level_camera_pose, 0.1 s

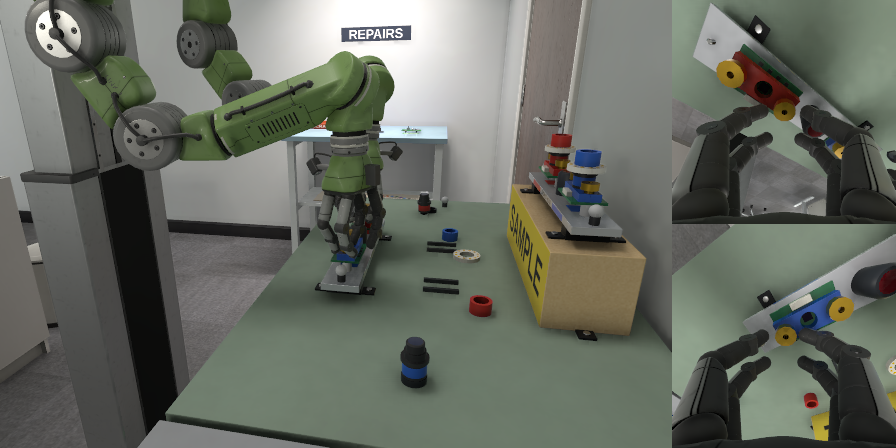R 24 279 714, 3 100 -3, 64 0 77, 32, tips 18 -24 147, 18 25 146, -18 24 146, -18 -24 147. L 33 281 884, -12 99 -5, 42 0 -91, 35, tips 19 26 146, 18 -25 146, -18 -21 146, -18 21 146. Base. Camera 366, -1 33 95, 100 2 0
R506570428503600497564500577032t500500500i500500500m500500500r500500500 L508570471488599495542500409035t500500500i500500500m500500500r500500500 B500500500

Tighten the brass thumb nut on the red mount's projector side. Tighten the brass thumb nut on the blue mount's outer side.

R507570430505600498533500594020t500509500i500492500m500492500r500508500 L508570471488599495542500409033t500499500m500497500r500503501
